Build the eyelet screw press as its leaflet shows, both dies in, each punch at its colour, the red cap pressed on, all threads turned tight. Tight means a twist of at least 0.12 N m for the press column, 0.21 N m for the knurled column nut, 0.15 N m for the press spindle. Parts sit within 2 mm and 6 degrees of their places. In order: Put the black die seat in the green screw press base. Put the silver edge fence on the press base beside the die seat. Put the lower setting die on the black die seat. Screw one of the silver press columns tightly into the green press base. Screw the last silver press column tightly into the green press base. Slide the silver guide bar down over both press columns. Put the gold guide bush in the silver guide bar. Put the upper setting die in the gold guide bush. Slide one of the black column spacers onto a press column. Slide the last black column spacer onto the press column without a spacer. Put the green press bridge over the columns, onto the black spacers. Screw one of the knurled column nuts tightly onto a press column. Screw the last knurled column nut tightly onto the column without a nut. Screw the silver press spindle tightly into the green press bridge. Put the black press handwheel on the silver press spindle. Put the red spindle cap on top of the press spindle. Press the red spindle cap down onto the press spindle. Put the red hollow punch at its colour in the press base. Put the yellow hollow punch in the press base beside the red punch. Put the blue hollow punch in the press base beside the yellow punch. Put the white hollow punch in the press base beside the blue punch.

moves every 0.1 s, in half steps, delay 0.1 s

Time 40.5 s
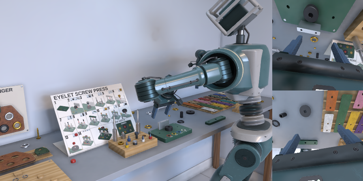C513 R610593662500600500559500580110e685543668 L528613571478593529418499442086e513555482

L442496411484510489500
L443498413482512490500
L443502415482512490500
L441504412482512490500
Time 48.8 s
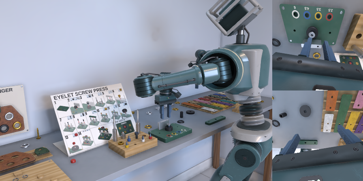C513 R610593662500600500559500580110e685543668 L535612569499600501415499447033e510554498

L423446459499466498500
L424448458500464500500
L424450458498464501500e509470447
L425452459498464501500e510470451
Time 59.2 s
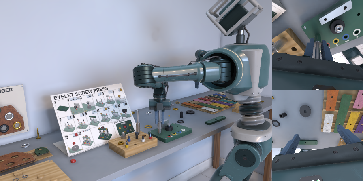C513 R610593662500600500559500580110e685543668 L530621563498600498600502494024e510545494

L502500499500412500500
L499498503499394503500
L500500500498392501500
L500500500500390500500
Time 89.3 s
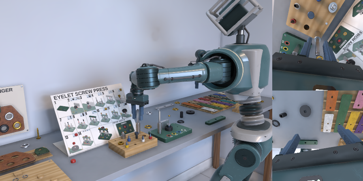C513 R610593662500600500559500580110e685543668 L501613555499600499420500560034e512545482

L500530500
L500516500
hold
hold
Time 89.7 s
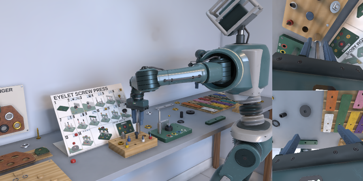C513 R610593662500600500559500580110e685543668 L501617555499600499420500560034e512546482

hold
L500500500500500500467
hold
hold
hold
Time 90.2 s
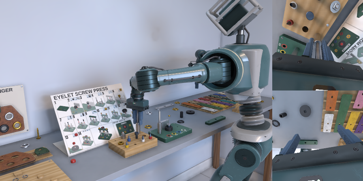C513 R610593662500600500559500580110e685543668 L501617555499600499420500560022e512546482

L500502500
hold
L500490500
L501470502500498500500
L512454516500492500500
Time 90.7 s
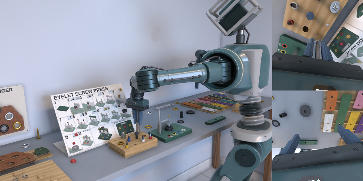C513 R610593662500600500559500580110e685543668 L502613555499600499419500559021e512546482

L534450535500482500500
L554458556500474500500
L568474568500470500500e486488568
L577488570500468500500e490488575
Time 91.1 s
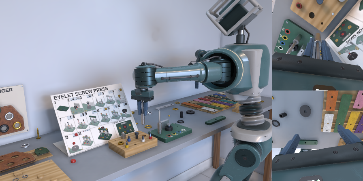C513 R610593662500600500559500580110e685543668 L512606566499600499411500545021e510543492

L583492566500464500500
L588492558500462500500
L593492551500464500500
L595498540500464500500
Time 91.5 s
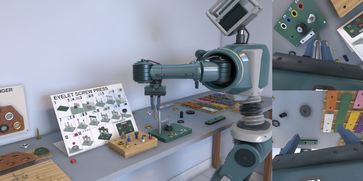C513 R610593662500600500559500580110e685543668 L534605581499600499401499516021e509542509

L601506529500464500500
L593522517502466499500
L578542508501470497500
L559552501499476498500
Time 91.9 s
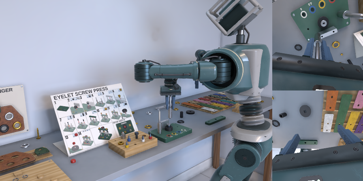C513 R610593662500600500559500580110e685543668 L551610584499600499400499494021e511546521

L543548497500484500500
L528532496500490500500e505514516
L511512498
hold
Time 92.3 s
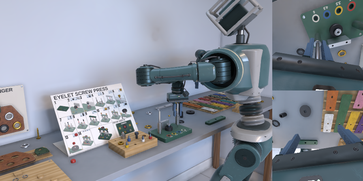C513 R610593662500600500559500580110e685543668 L558617584499600499401499486021e513550526

hold
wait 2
L500502500
L499506503502500499500
L500508504
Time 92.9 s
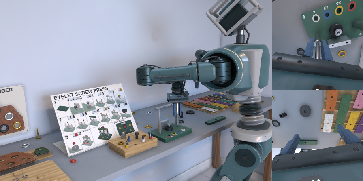C513 R610593662500600500559500580110e685543668 L558618584499600499401499486021e513550525

L502510503
L503510501501500502500
hold
L498500501
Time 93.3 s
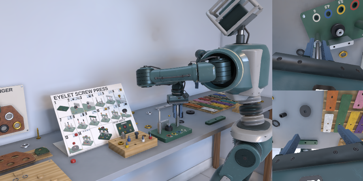C513 R610593662500600500559500580110e685543668 L558620584499600500401499486021e513551526

hold
hold
L498500501500542500500
L498500501500584500500
L498500501500598500500
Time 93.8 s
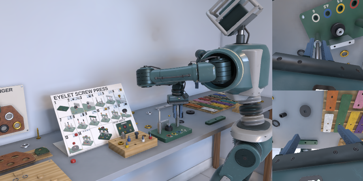C513 R610593662500600500559500580110e685543668 L558620584499600500401499517021e513550526

L500500500500600500500
L500500500500600500500e500484504
L500500500500600500500
L500500500500600500500
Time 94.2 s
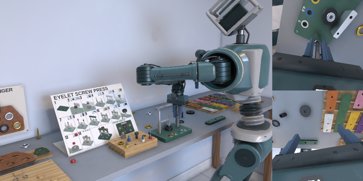C513 R610593662500600500559500580110e685543668 L558620584499600500432499573021e513547527

L500500500500600500500
L500500500500598500500
L500500500500600500500e499486503
L500500500500600500500
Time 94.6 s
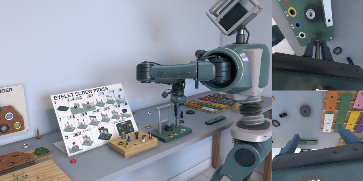C513 R610593662500600500559500580110e685543668 L558620585499600500510500600021e513545528

L500500500500600500500
L499500498500600500500
L499500498500600500500e503484505
L499500498500600500500
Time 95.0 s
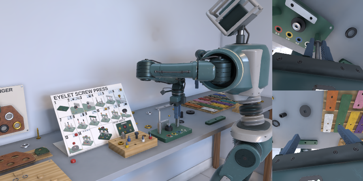C513 R610593662500600500559500580110e685543668 L558620585499600500576501565021e513543529

L499500498500598500500
L499500498500600500500
L499500498500600500500
L499500498500600500500
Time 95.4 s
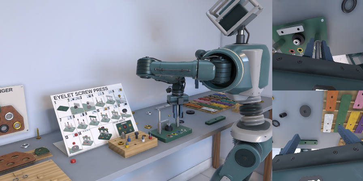C513 R610593662500600500559500580110e685543668 L558620585499600500600501505021e513541529

L499500498500592500500e501490502
L499500498500556500500
L498500497500520500500
hold
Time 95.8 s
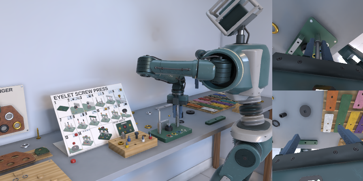C513 R610593662500600500559500580110e685543668 L558620585499600500589501454021e514539529

hold
L500498500500500500500
hold
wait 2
L499500498500452500510
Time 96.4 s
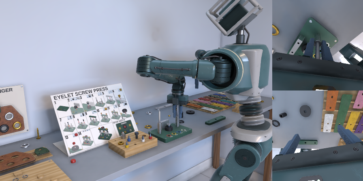C513 R610593662500600500559500580110e685543668 L558620585499600500588501453021e514540529

L498502497500408500509
L499502498499392498500
L500500500499392498500
L500500500500390500500
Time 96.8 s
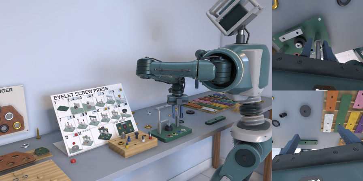C513 R610593662500600500559500580110e685543668 L558620584499600500593500536030e513542528

L500500500500390500500e500506500
L501500502500392500500
L501500502500392500500
L500500500500392500500
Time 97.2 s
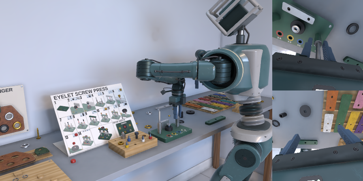C513 R610593662500600500559500580110e685543668 L558620585499600500547500589030e513544528

L499500498500392500500
L500500500500392500500
L500500500500392500500e501510497
Re500500500 L500500500500392500500
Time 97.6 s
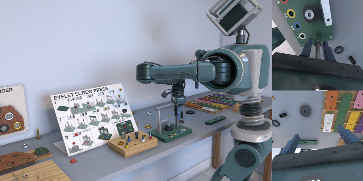C513 R610593662500600500559500580110e685542668 L558620584499600500467500594030e513547527

L500500500500392500500e499508498
L500502500499392498500
L500498500500390500500
L500500500500390500500
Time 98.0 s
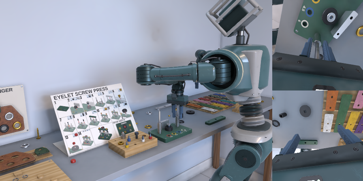C513 R610593662500600500559500580110e685544668 L558620584499600500408499540030e513550526

L501500502500392500500
L500500500500392500500
L500500500500392500500
L500500500500392500500
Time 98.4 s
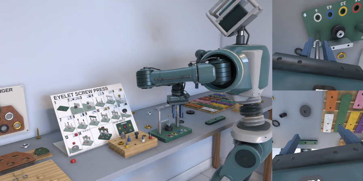C513 R610593662500600500559500580110e685544668 L558620584499600500408500460030e513554525

L500500500500392500500
L500500500500392500500e503512498
L500500500500392500500
L500502500500392500500
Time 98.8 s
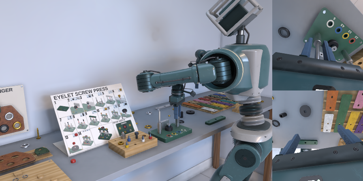C513 R610593662500600500559500580110e685543668 L558620584499600500476500403030e513557524

L500502500499390498500
L499500503500390500500e502514499
L500500500500398500500
L502498499500438500500
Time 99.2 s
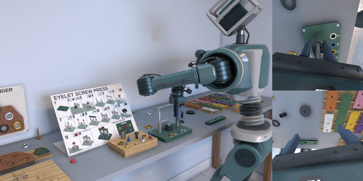C513 R610593662500600500559500580110e685543668 L558621585499600500545501411030e514561523

L500500500500478500500
hold
L500500500
L500500500500500500470
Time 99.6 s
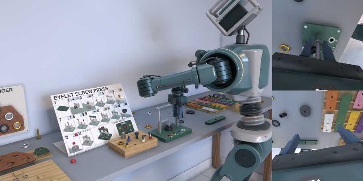C513 R610593662500600500559500580110e685543668 L558621584499600500553501415030e514562523

hold
L500500500
hold
L500500500500508500500
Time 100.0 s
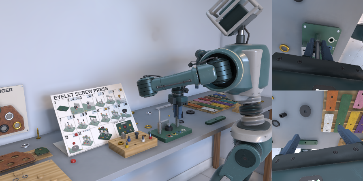C513 R610593662500600500559500580110e685543668 L558620584499600500553501415022e514562523

L500500500500546500500
L500500500500586500500
L500500500500604500500
L500500500500608500500
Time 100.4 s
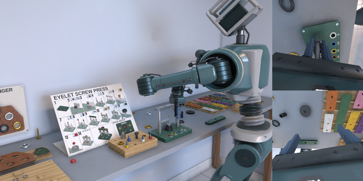C513 R610593662500600500559500580110e685543668 L558621584499600500503500400022e514559524

L500500500500608500500e497474507
L500500500500608500500
L500500500500608500500
L500500500500608500500
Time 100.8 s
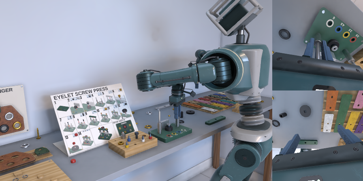C513 R610593662500600500559500580110e685543668 L558621584500600500429500430022e513555525

L500500500500608500500
L499500498501608502500
L499500498501608502500
L499500498500608500500e499478506
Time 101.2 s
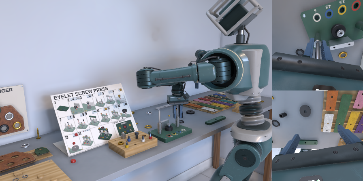C513 R610593662500600500559500580110e685543668 L558621585499600500400499504022e513552526

L499500498500610500500
L499500498500608500500
L499500498500608500500
L499500498500608500500
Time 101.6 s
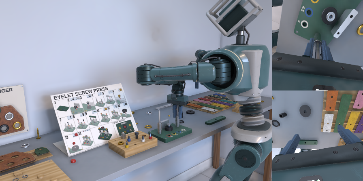C513 R610593662500600500559500580110e685544668 L558621585499600500434500576022e513548527

L499500498500610500500e500480504
L499500498500608500500
L499500498500608500500
L499500498500608500500
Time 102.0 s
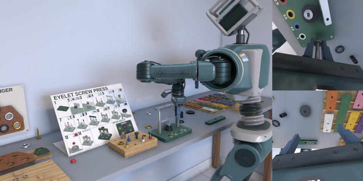C513 R610593662500600500559500580110e685543668 L558621585499600500521500598022e513545528

L499500498500608500500
L499500498500608500500
L499500498502608499500
L499500498502608499500e500482500
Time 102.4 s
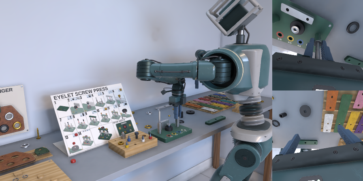C513 R610593662500600500559500580110e685543668 L558621585499600500580501560022e513543528

L499500498500608500500
L499500498500608500500
L499500498500606500500
L499500498500602500500
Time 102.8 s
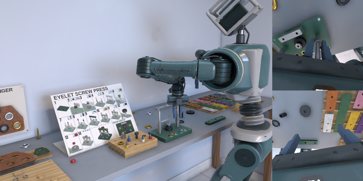C513 R610593662500600500559500580110e685543668 L558621585499600500599501483022e513541529

L499500498500564500500
hold
hold
hold
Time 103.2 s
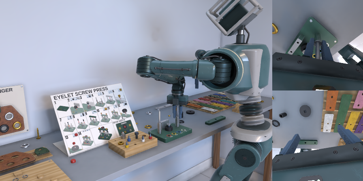C513 R610593662500600500559500580110e685543668 L558621585499600500590500456022e513540529

L499500498500454500510
L499500498500408500509
L500500500500392500500e498504497
L501500502500390500500
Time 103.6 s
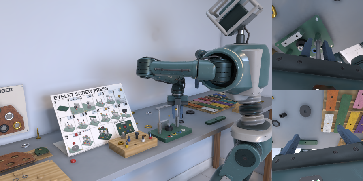C513 R610593662500600500559500580110e685543668 L558621584499600500598501519031e513541529

L501502502500392500500
L500500500500392500500
L499500498500390500500
L500500500500392500500
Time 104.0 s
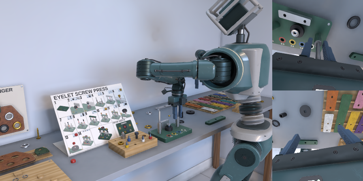C513 R610593662500600500559500580110e685542668 L558621584499600500553500585031e513544528

L500500500500392500500e498504497
L500500500500392500500
L500500500500390500500
L500498500500390500500
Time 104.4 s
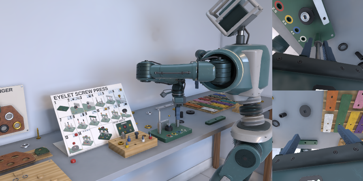C513 R610593662500600500559500580110e685544668 L558621584499600500474500597031e513546527

L500500500500390500500
L500502500500392500500
L499500503500392500500
L500500500500392500500
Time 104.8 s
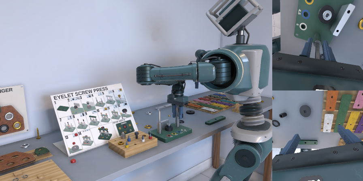C513 R610593662500600500559500580110e685543668 L558621585499600500412499547031e513550526

L500500500500392500500e501510497
L500500500500392500500
L500500500500390500500
L500500500500390500500
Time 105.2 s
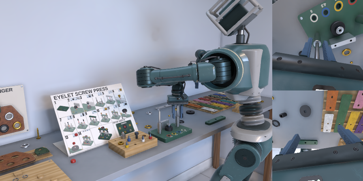C513 R610593662500600500559500580110e685543668 L558621584499600500403499477031e513553525

L500500500500392500500
L501500502500392500500e501512497
L500500500500392500500
L500500500500392500500
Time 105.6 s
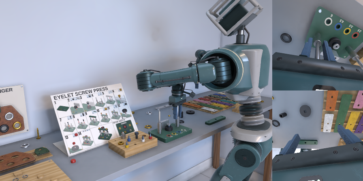C513 R610593662500600500559500580110e685543668 L558621584499600500451500413031e513556525

L500500500500392500500
L500500500500390500500
L500500500500392500500
L500500500500398500500e503514498
